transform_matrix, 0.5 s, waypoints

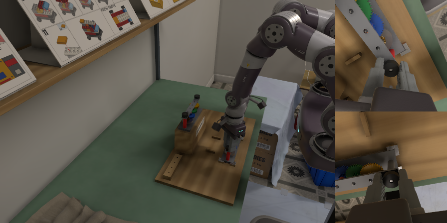R 371 -71 95, 0 0 -100, -1 -100 0, 25. L 369 85 95, 0 0 -100, -75 66 0, 24. Base. Camera 253 937 789, 34 -77 -54, -91 -40 -1
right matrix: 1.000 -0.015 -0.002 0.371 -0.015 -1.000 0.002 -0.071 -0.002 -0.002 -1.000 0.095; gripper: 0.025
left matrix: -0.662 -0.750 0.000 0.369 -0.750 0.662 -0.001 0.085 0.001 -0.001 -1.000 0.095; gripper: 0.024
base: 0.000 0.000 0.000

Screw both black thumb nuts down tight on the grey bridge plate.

right matrix: 0.640 -0.768 -0.001 0.371 -0.768 -0.640 0.004 -0.072 -0.004 -0.002 -1.000 0.095; gripper: 0.000
left matrix: -1.000 0.002 -0.004 0.369 0.002 1.000 -0.001 0.084 0.004 -0.001 -1.000 0.095; gripper: 0.000
